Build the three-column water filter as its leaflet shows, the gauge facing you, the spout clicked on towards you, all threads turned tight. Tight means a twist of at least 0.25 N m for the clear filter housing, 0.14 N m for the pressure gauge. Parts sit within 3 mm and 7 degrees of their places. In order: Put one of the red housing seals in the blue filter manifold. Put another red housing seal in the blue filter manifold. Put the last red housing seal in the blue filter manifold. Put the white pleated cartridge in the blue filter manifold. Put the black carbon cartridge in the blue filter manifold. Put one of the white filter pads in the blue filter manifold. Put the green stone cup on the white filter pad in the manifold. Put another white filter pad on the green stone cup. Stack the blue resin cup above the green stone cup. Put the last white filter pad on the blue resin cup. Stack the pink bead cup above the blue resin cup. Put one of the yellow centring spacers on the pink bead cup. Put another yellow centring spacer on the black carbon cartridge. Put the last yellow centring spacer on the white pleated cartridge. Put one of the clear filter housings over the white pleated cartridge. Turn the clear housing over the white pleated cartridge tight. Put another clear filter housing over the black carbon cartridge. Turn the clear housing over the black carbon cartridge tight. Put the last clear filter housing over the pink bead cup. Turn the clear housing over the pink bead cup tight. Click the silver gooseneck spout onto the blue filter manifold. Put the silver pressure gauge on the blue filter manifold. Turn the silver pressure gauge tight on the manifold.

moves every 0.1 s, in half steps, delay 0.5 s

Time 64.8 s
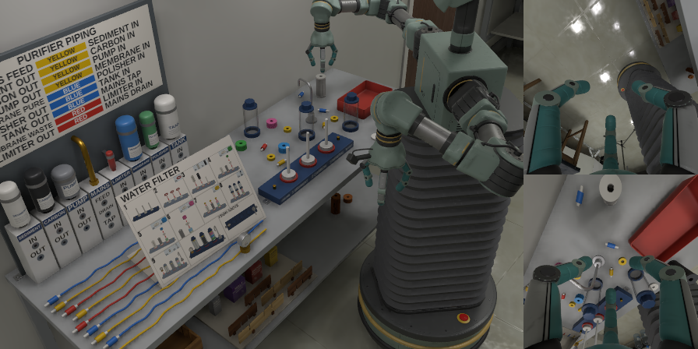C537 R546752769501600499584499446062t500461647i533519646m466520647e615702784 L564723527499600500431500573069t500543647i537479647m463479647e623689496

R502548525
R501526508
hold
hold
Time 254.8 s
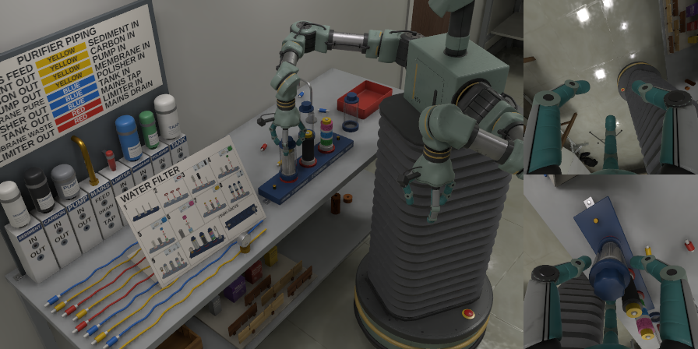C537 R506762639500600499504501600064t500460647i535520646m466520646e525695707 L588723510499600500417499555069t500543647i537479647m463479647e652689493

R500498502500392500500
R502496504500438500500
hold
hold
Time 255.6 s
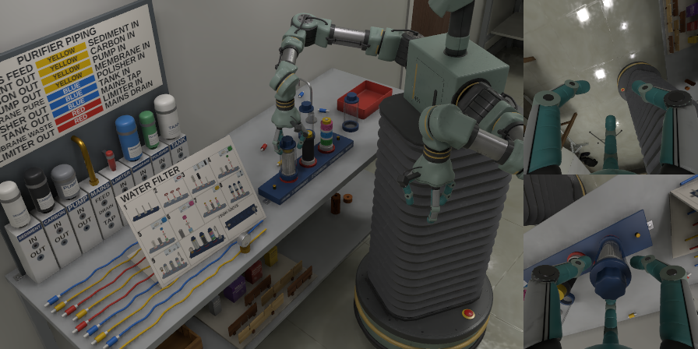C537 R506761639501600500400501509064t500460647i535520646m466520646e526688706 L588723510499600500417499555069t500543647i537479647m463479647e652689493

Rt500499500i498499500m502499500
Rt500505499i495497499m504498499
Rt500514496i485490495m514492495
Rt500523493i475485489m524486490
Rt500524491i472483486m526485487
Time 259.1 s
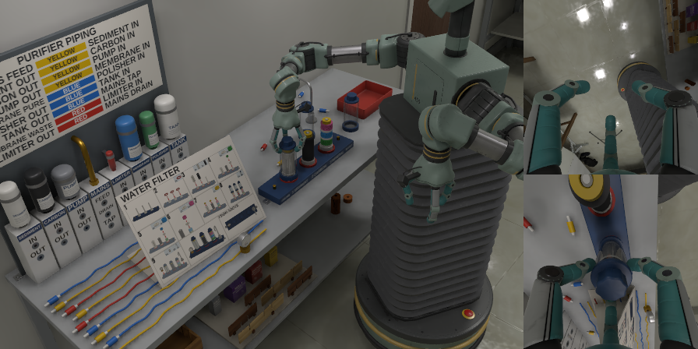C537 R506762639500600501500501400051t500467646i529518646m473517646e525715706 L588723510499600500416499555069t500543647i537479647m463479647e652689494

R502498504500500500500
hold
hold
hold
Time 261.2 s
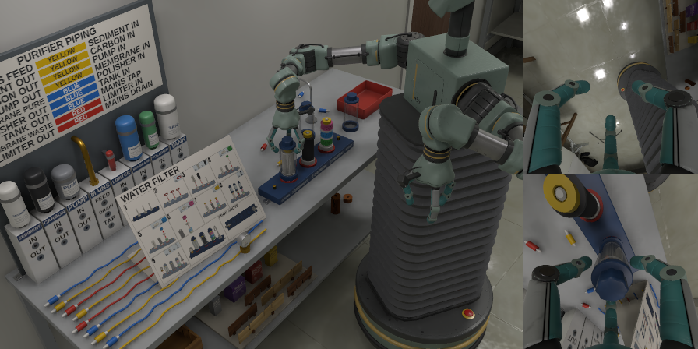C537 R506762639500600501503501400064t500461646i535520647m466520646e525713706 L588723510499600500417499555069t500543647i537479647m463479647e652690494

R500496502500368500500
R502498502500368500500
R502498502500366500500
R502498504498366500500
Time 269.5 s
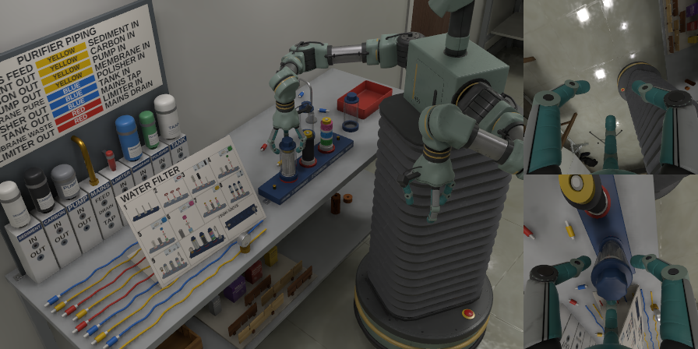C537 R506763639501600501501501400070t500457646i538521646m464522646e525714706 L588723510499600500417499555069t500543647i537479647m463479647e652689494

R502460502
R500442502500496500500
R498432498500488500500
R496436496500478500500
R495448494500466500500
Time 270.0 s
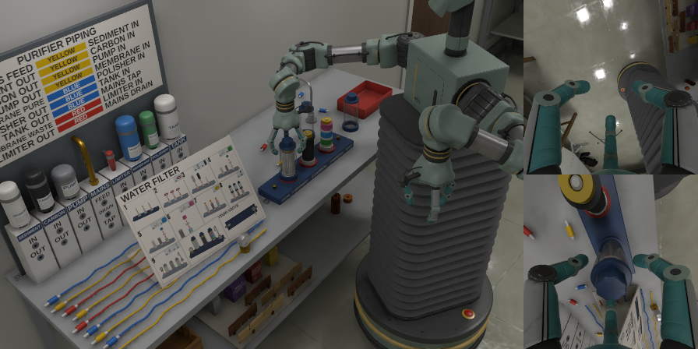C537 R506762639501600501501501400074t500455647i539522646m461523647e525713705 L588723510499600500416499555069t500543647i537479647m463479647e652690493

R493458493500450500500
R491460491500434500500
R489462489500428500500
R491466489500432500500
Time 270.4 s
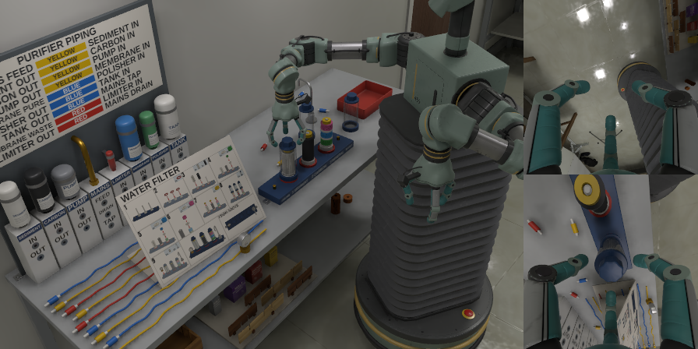C537 R505751638501600501508501400074t500455647i539522646m461523647e524705704 L588723510499600500417499555069t500543647i537479647m463479647e652689494

R493482491500450500500
R495498494498468500500
R498508500500484500500
R500506502
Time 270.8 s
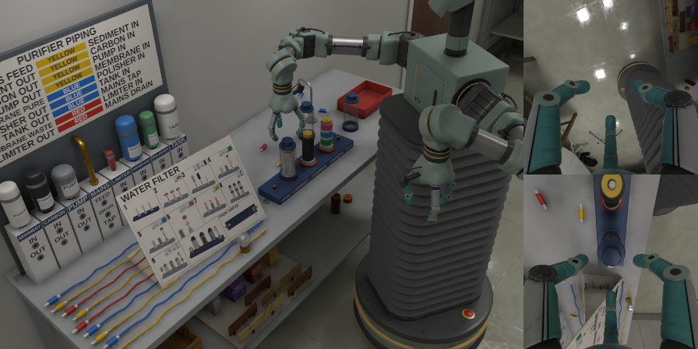C537 R503744636500600501543501410074t500455647i539522646m461523647e524697702 L588723510499600500416499555069t500543647i537479647m463479647e652689493

hold
hold
hold
B500501496
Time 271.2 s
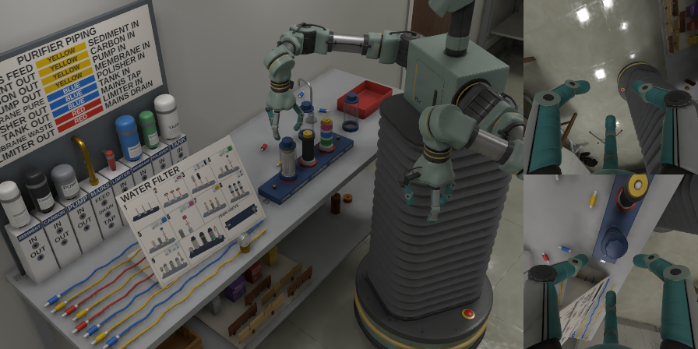C537 R502743634500600501564501423074t500455647i539522646m461523647e524694700 L588723510499600500416499555069t500543647i537479647m463479647e652689493

B500502487
B501504475
B501505463
B502507452
B502509442
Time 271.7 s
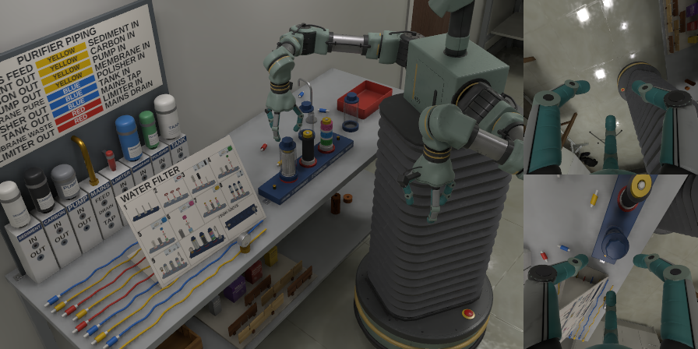C537 R502743635500600501565501424074t500455647i539522646m461523647e524694700 L587723510499600500417499555069t500543647i537479647m463479647e651690493

B502510434
B503511428
B503511423
B503512420
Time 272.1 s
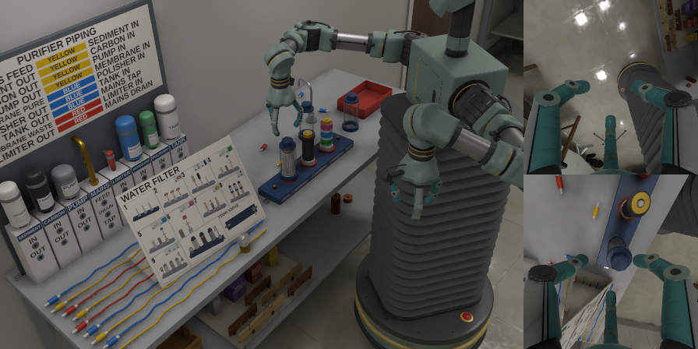C537 R503743646500600501557501418074t500455647i539522646m461523647e531694709 L575723514499600500423499563069t500543647i537479647m463479647e637689491

B503512419
B503512421
B503511424
B503511429
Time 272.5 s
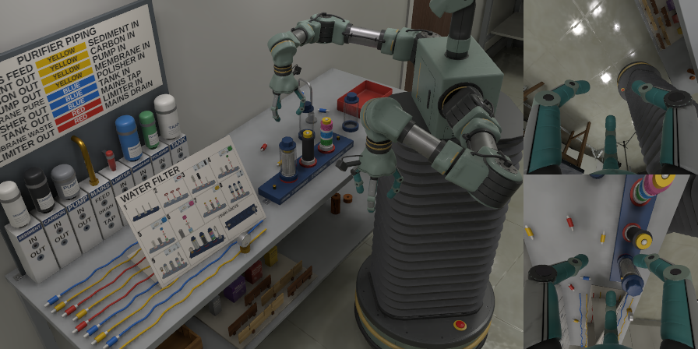C537 R506743666500600501541501409074t500455647i539522646m461523647e543694721 L554723523499600500435499576069t500543647i537479647m463479647e615689489

B502510435
B502508444
B502507454
B501505465
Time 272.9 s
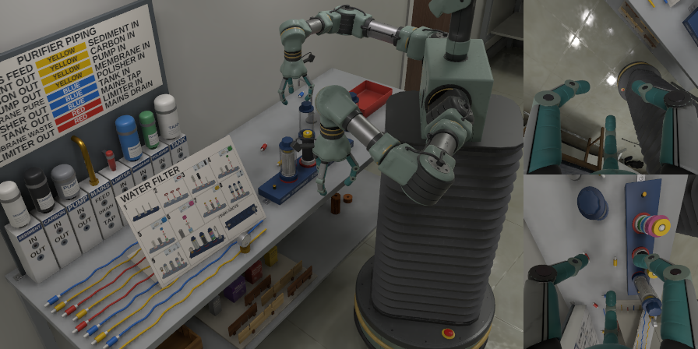C537 R518743694501600501516501401074t500455647i539522646m461523647e571694739 L527723543500600500457500590069t500543647i537479647m463479647e573689496

B500503477
B500502489
hold
hold
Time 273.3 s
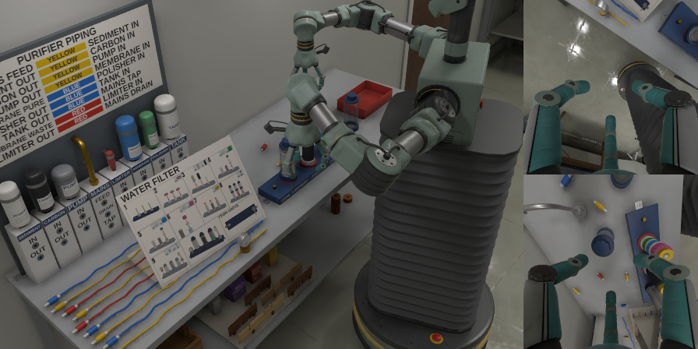C537 R529743710501600501499501400074t500455647i539522646m461523647e589694746 L512723560500600500473500596069t500543647i537479647m463479647e550689506

hold
hold
hold
R500502500500488500500
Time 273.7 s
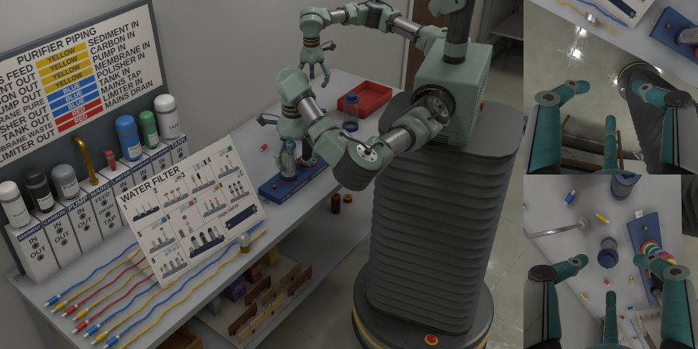C537 R533743714501600501495501400074t500455647i539522646m461523647e594694747 L509723565500600500477500597069t500543647i537479647m463479647e545689509

R496508499500474500500
R492514501499458502500
R489516501499446502500
R489518501499434502500
R490516499499428502500
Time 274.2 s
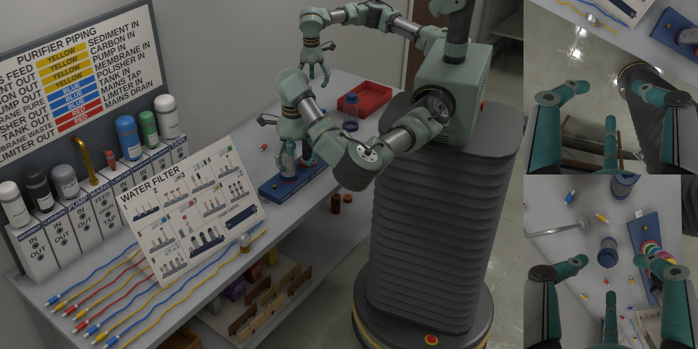C537 R532743714501600501495501400074t500455647i539522646m461523647e593694746 L509723565500600500477499597069t500543647i537479647m463479647e545689509

R492516501499428502500
R490516499499434502500
R492520501500444500500
R492522501500458500500
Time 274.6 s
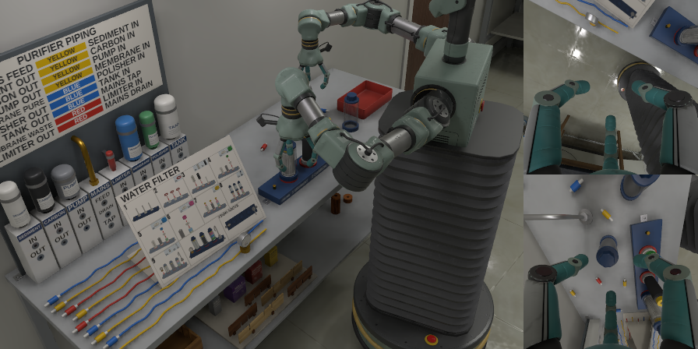C537 R530746714501600501523500403074t500455647i539522646m461523647e592695745 L509723564500600500477499597069t500543647i537479647m463479647e545689509

R494526500500472500500
R497526500499484502500
R502518501
R504508501
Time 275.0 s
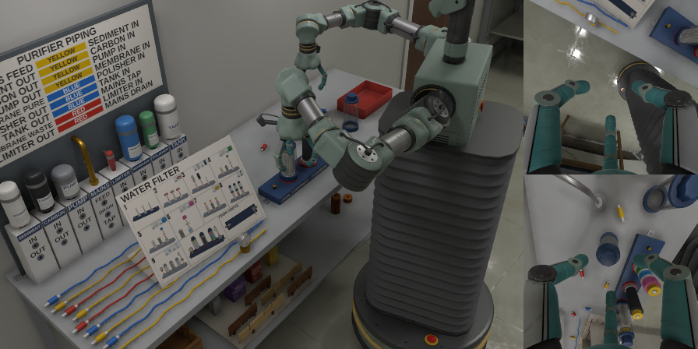C537 R528749714500600500558500419074t500455647i539522646m461523647e592694745 L509723564500600500477499597069t500543647i537479647m463479647e545689509

hold
hold
hold
hold
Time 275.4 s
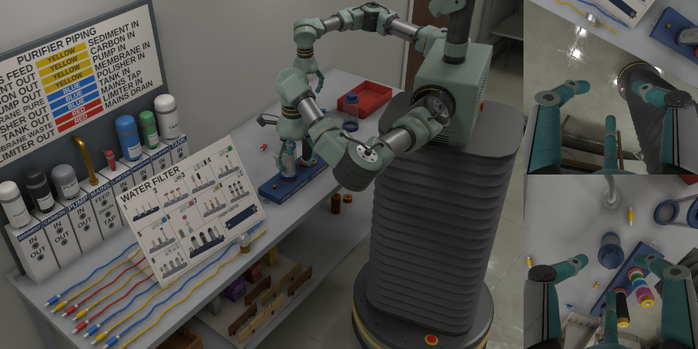C537 R526754713500600500574500433074t500455647i539522646m461523647e590696744 L509723564500600500477499597069t500543647i537479647m463479647e545689509

hold
R503518500
R503538500503498500500
R503564500
R503574500
R503568500
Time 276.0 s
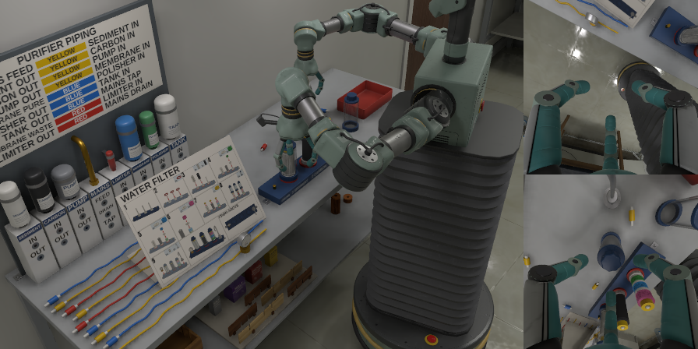C537 R527755713500600500575500434074t500455647i539522646m461523647e591697744 L509723564500600500477499597069t500543647i537479647m463479647e545689509

R503548500
R503524500
hold
R504500501
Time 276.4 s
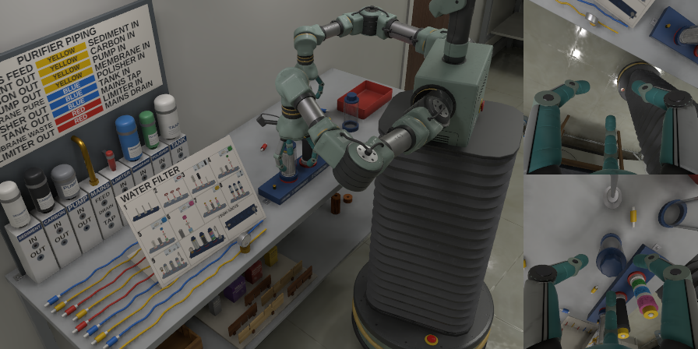C537 R526763713500600501575500434074t500455647i539522646m461523647e590703744 L509723564500600501477499597069t500543647i537479647m463479647e545689509

hold
hold
Rt500505500i497498500m503498500
Rt500512500i490494500m510494500
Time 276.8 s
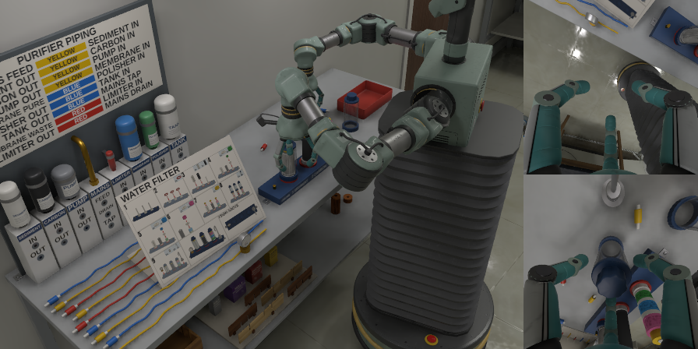C537 R526772713500600501575500434074t500455647i539522646m461523647e590707744 L509723565500600500477499597069t500543647i537479647m463479647e545689509

Rt500513500m510494500
Rt500512500i490494500m510494500
Rt500503500i496498500m504497500
Rt500505498i495497498m505497498
Rt500514495i484491494m516491494
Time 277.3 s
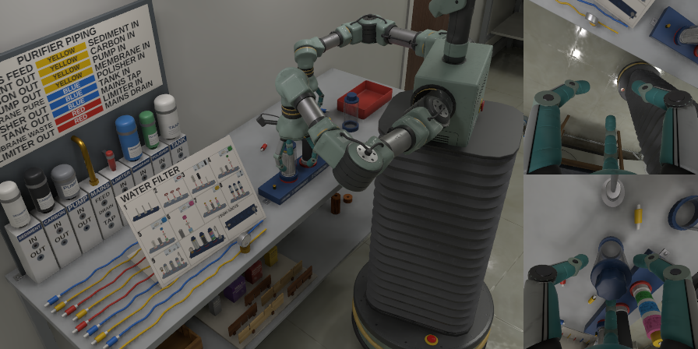C537 R526772713500600501575500434071t500457647i538522646m462522647e590707744 L509723564500600500477499597069t500543647i537479647m463479647e545689509

Rt500522491i475485488m525485488
R502494501t500523491i472484487m527484487
R500476500
R494454498499496502500
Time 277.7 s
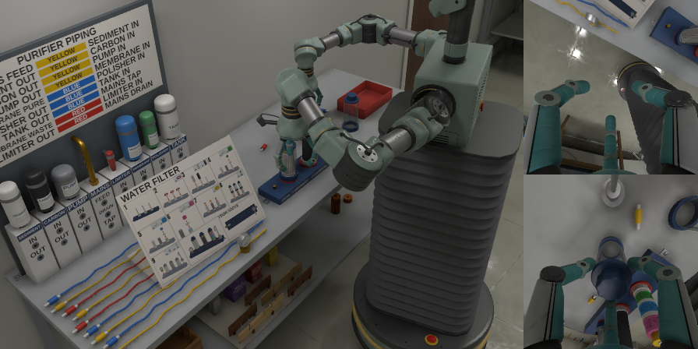C537 R526772713500600501575500434053t500467647i531518646m470518647e590707744 L509723564500600500477499597069t500543647i537479647m463479647e545689509

R481428489499488502500
R465410480500476500500i474483488
R447404467500456500500
R433410458500438500500
R429422451500422500500
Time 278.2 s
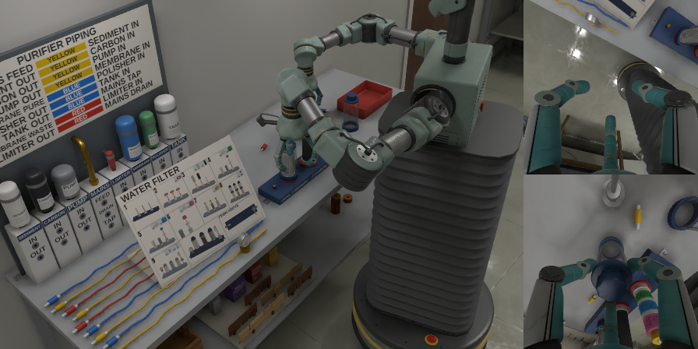C537 R526769713500600501576500435051t500468646i530518646m471517646e590705744 L509723565500600500477500597069t500543647i537479647m463479647e545689509

R433434449500410500500
R444444448500398500500
R454452446502390501500
R464458447500386503500
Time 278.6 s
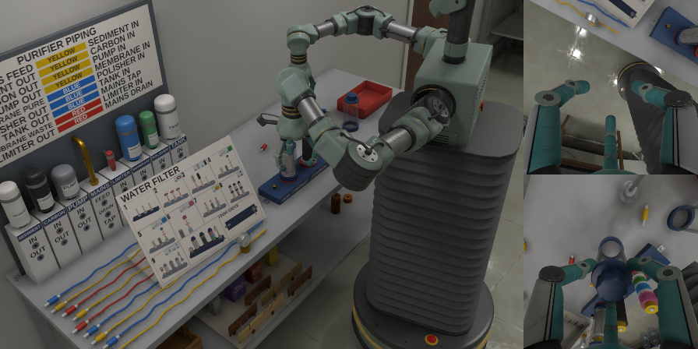C537 R517753708500600500589500455051t500468646i530518646m471517646e582694736 L509723564500600500477499597069t500543647i537479647m463479647e545690509

R472462447499382502500
R482466450500382500500
R491470450500382500500
R501472450500382503500
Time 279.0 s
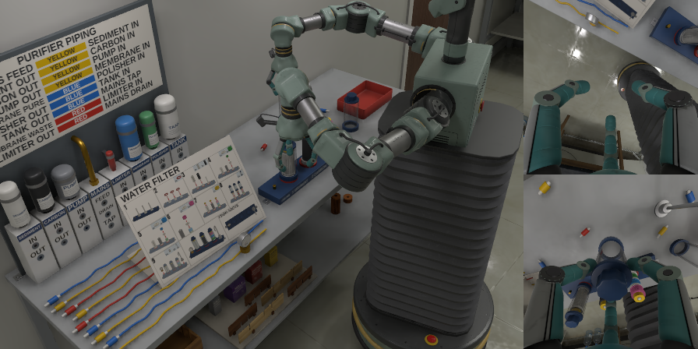C537 R505743698501600500599499514051t500468646i530517646m471517646e573685720 L509723564500600500477500597069t500543647i537479647m463479647e545689509

R509474450499382502500
R521474449500380500500e496488480
R528472447500382500500
R539472444500382500500
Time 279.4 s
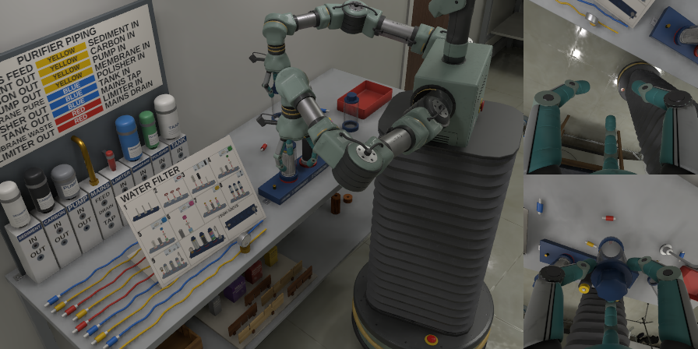C537 R500737689500600500564500577051t500468646i530517646m471517646e569680709 L509723564500600500477499597069t500543647i537479647m463479647e545689509

R549472441500384500500
R560474441498392499500
R568476443498404499500
R576482447498418499500
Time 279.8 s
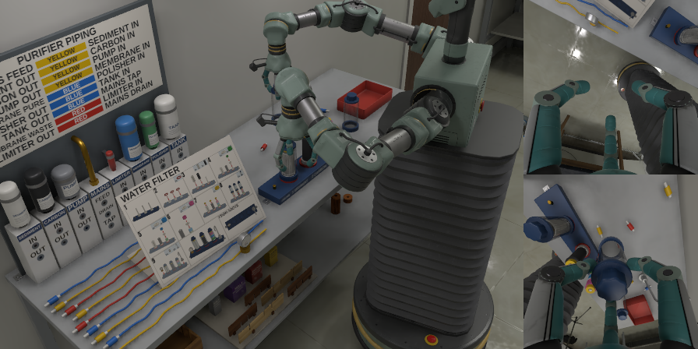C537 R502732679500600500494500600051t500468646i530517646m471517646e568677706 L509723564500600500477500597069t500543647i537479647m463479647e545689509

R577488448500430500500
R564498460500450500500
R545506473500470500500
R523508489
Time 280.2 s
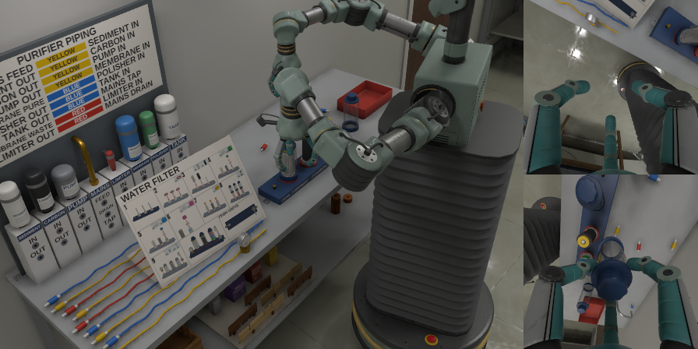C537 R510728669500600500437500578051t500468646i530517646m471517646e570673707 L509723564500600500477499597069t500543647i537479647m463479647e545689509

R511504496498496499500
hold
hold
hold
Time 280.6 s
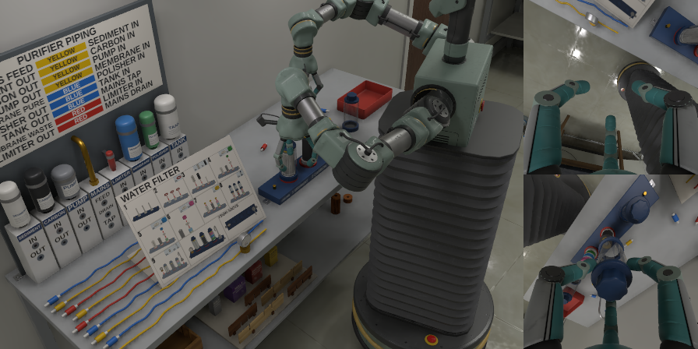C537 R523728660500600500410500544051t500468646i530517646m471517646e573669710 L509723564500600501477499597069t500543647i537479647m463479647e545689509

Rm527485488
hold
hold
R506510500
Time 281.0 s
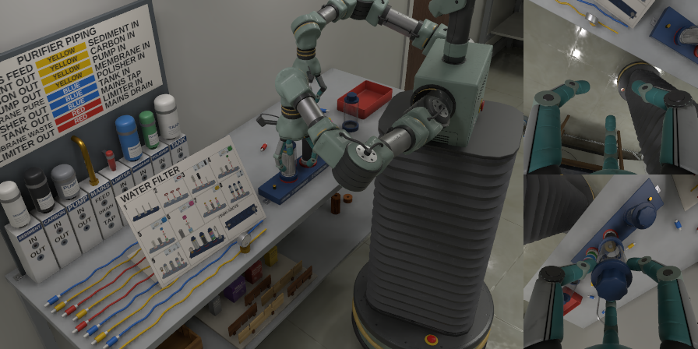C537 R524729660500600500410500543051t500468646i530517646m471517646e573669711 L509723564500600500477500597069t500543647i537479647m463479647e545689509

R507522498
R507534498
R504542498
R504562498
R504580501
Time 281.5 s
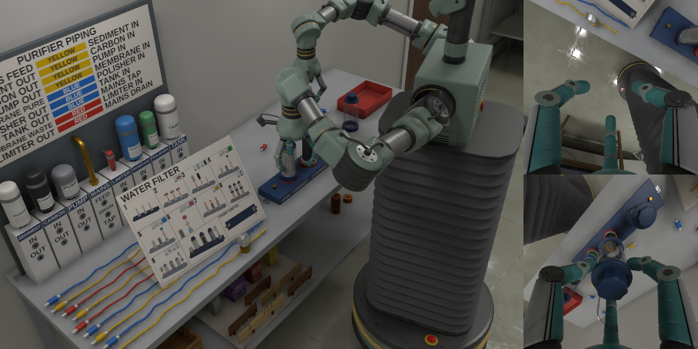C537 R524729660500600500410500543051t500468646i530517646m472518646e573669711 L509723564500600500477499597069t500543647i537479647m463479647e545689509

R504596501
R503598503e482574505
R503580500
R504558501
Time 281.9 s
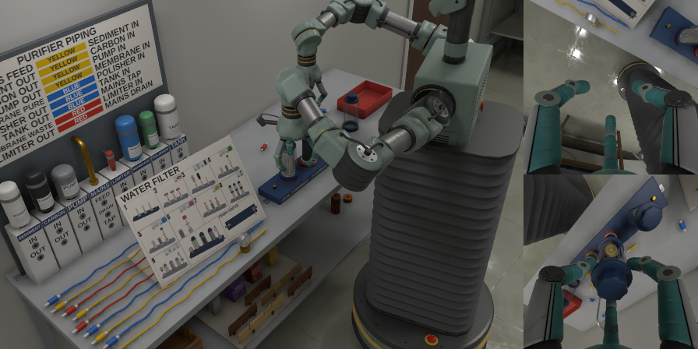C537 R525737659500600500410500543051t500468646i530517646m472518646e572674712 L509723564500600500477499597069t500543647i537479647m463479647e545689509

R503534500
R504522501
R503510500
hold
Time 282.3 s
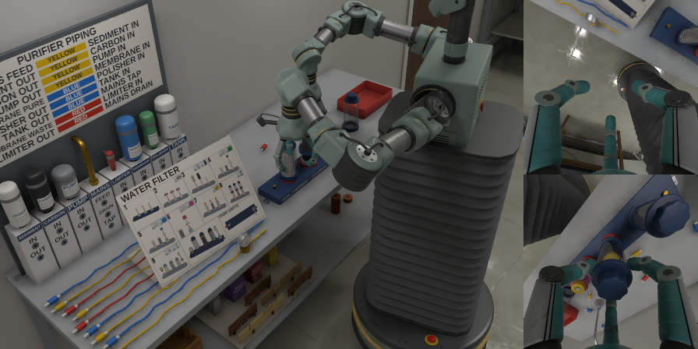C537 R525753659501600500410501543051t500468646i530517646m472518646e570683713 L509723564500600500477499597069t500543647i537479647m463479647e545689509

hold
hold
R503498500500546500500
R503498500500592500500
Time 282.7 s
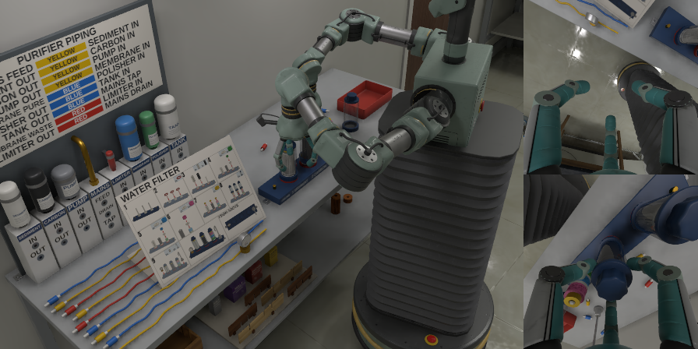C537 R525760659500600500410500543051t500468646i530517646m471518646e568690714 L509723564500600500477499597069t500543647i537479647m463479647e545689509

R503498500500626500500
R503498500500632500500e497530503
R503498500500632500500
R504498501500632500500
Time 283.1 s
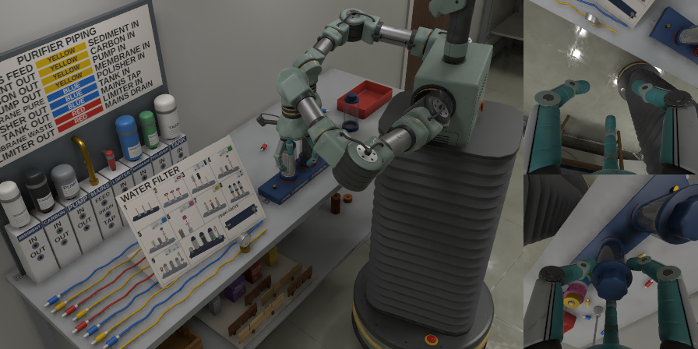C537 R525760659500600500410500544051t500468646i530517646m471518646e568690714 L509723565500600500477499597069t500543647i537479647m463479647e545689509

R504498501500634500500
R504498501500634500500
R504498501500634500500m525484488
R504498501500632500500e497534497
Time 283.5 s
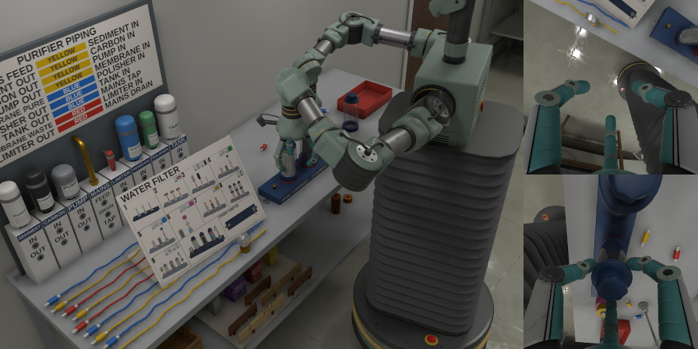C537 R525760659500600500474500597051t500468646i530517646m472518646e568695715 L509723564500600500477499597069t500543647i537479647m463479647e545689509

R504498501500632500500
R504498501500634500500
R504498501500634500500
R506498500500634500500i472485488m524484488
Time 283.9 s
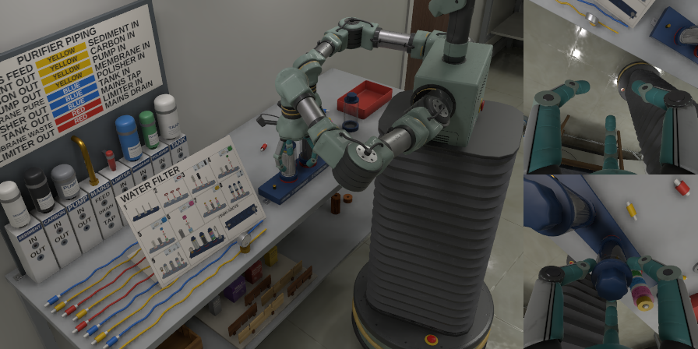C537 R524760659500600500555500584051t500468646i531517646m472518646e568699715 L509723564500600501477499597069t500543647i537479647m463479647e545689509

R507498501500632500500e498538493
R507498501500632500500
R506498500500632500500
R506498500498634499500
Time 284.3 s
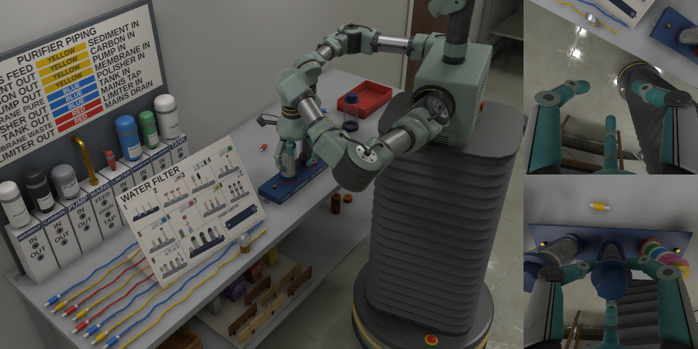C537 R524761659499600500599501515051t500467646i531516646m472517646e568704715 L509723564500600500477499597069t500543647i537479647m463479647e545689509

R506498500498634499500e498524490
R506498500500634500500e498510493
R506498500500632500500e498502496
R506498500500632500500e497498495
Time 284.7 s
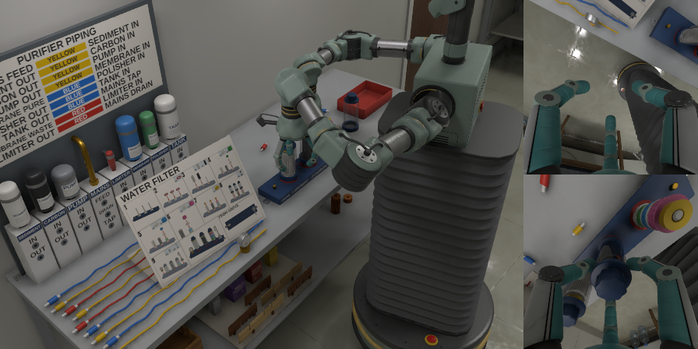C537 R524761659500600501578501437051t500467646i530517646m471516646e568711714 L509723564500600500477499597069t500543647i537479647m463479647e545689509

R506498500500632500500
R506498500500626500500
R504498498499586502500
R504498498500542500500
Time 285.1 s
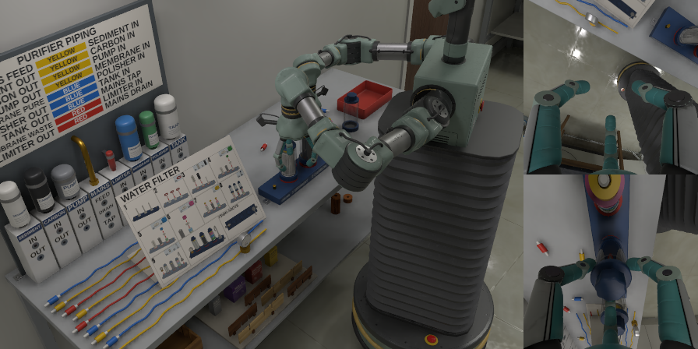C537 R524761659500600501505501400051t500467646i530517646m471516646e568713713 L509723565500600500477499597069t500543647i537479647m463479647e545689509

Ri474483487m527485487
hold
hold
Rt500512496i486491495m514492495
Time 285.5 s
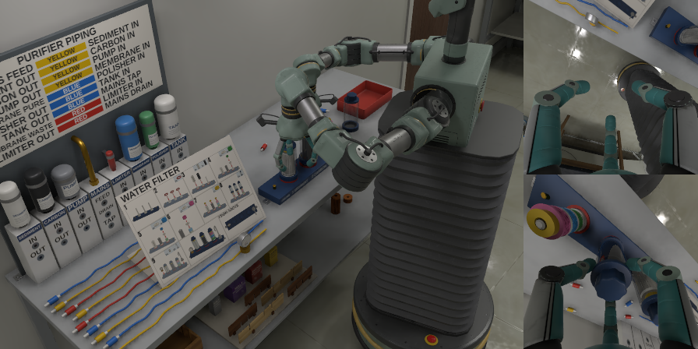C537 R524761659500600500439501421051t500467646i529517646m471516646e568715713 L509723564500600500477499597069t500543647i537479647m463479647e545689509

Rt500501500i499500500m500500501
Rt500499500i501501500m499501500
Rt500497500i502502500m498501500
Rt500497500i503502500m498502500
Rt500495500i504502500m497502500
Ri503501500m497502500
hold
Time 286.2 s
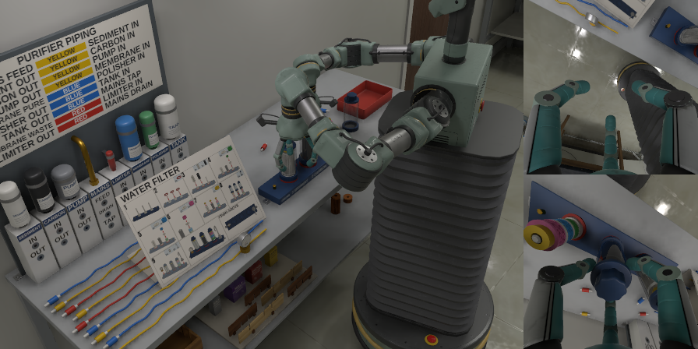C537 R524761659501600500431501428054t500466647i530517646m469517647e568716713 L509723564500600500477499597069t500543647i537479647m463479647e545689509

Rt500499500m499501500
hold
R504498501499476502500
R504498501499430502500
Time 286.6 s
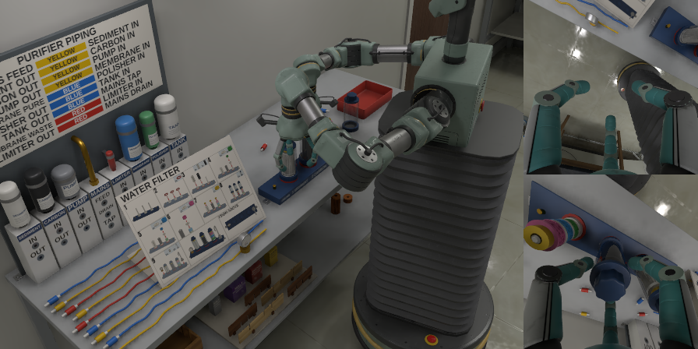C537 R525761659501600500431501427060t500463647i533519646m467519647e568716712 L509723564500600500477499597069t500543647i537479647m463479647e545689509

R504498501500390500500
R502496501500372500500
R502496501500368500500
R502496501500368500500
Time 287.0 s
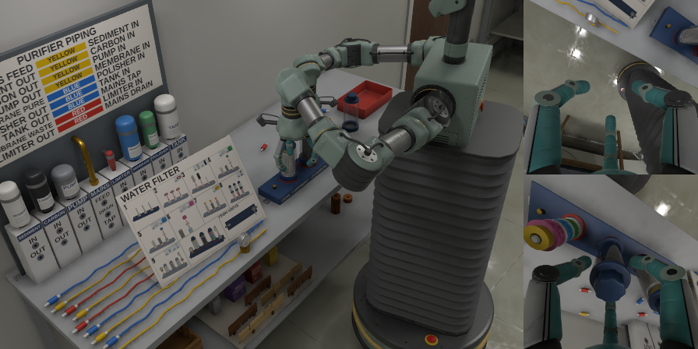C537 R525761659501600500434501425064t500460647i534520646m465520647e568716713 L509723564500600500477499597069t500543647i537479647m463479647e545689509

R504498501500368500500
R504498501500368500500
R504496501500368500500
R502496501500368500500
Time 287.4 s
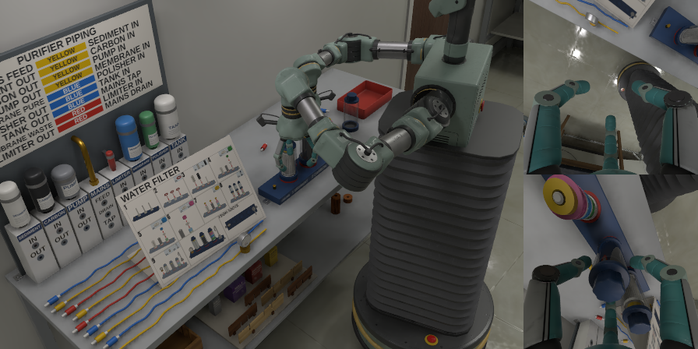C537 R525761659500600500502500400064t500460647i534520646m465520647e568710714 L509723564500600500477499597069t500543647i537479647m463479647e545689509

R503496500500368500500
R503498500500368500500
R504498501500366500500e500482497
R504498501500366500500
